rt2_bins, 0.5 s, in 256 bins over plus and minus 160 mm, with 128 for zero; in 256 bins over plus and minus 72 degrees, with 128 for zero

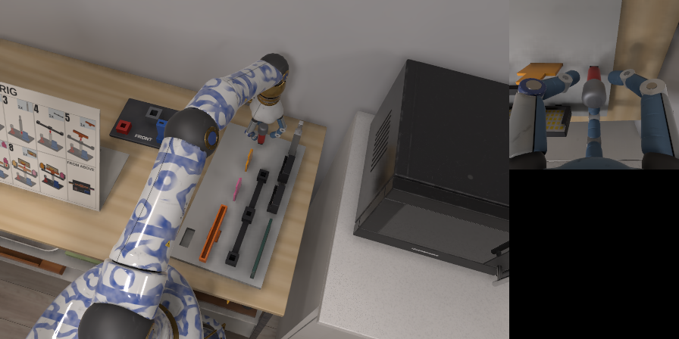R 686 -96 80, 0 0 -100, 84 -54 0, 44, tips 0 -30 147, 26 15 146, -26 15 146. Base. Camera 20 -177 1018, 49 6 -87, 27 -96 8

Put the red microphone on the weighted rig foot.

0 128 128 123 128 128 128 184 128 131 127 126 127 128 130 127 128 128 128 128
